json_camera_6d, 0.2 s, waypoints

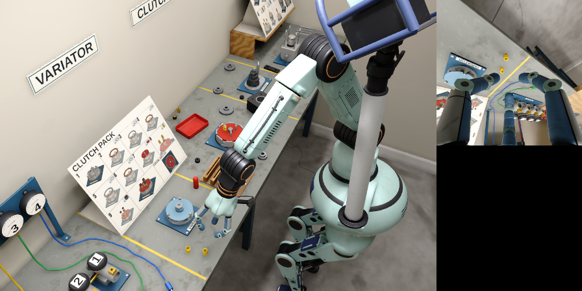R -20 245 1119, -28 78 56, -32 47 -82, 39, tips 0 -27 147, 24 14 146, -24 14 146. Base. Camera 1111, 0 -71 -71
{"arm": {"position": [-0.020, 0.245, 1.119], "rotation": [0.904, 0.410, -0.119, -0.321, 0.469, -0.823], "gripper": 0.039, "thumb": [0.000, -0.027, 0.147], "index": [0.024, 0.014, 0.146], "middle": [-0.024, 0.014, 0.146]}, "base": [0.000, 0.000, 0.000]}

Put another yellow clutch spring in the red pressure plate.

{"arm": {"position": [-0.033, 0.265, 1.132], "rotation": [0.919, 0.365, -0.153, -0.338, 0.523, -0.782], "gripper": 0.040, "thumb": [0.000, -0.028, 0.146], "index": [0.024, 0.014, 0.146], "middle": [-0.024, 0.014, 0.146]}, "base": [0.000, 0.000, 0.000]}
